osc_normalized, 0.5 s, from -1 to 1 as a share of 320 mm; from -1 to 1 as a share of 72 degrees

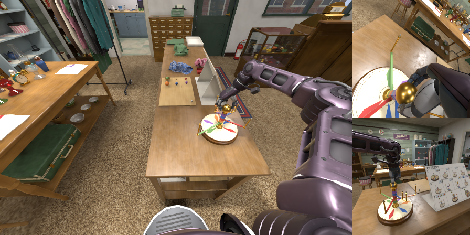R 527 -347 182, -9 -25 -97, 32 91 -26, 42, tips 13 12 105, 20 67 105, 5 66 106, -8 34 56, -17 33 50. Base. Head -10 47. Camera 130 -16 588, 67 -12 -73, -17 -98 0

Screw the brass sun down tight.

[0.001, 0.001, 0.002, -0.002, 0.001, -0.111, 0.41, 0.002, 0.037, -0.006, -0.002, -0.024, -0.003, -0.001, -0.023, -0.006, 0.000, 0.000, -0.010, -0.001, 0.000, -0.005, 0.000, 0.000, 0.000, 0.000, 0.000]
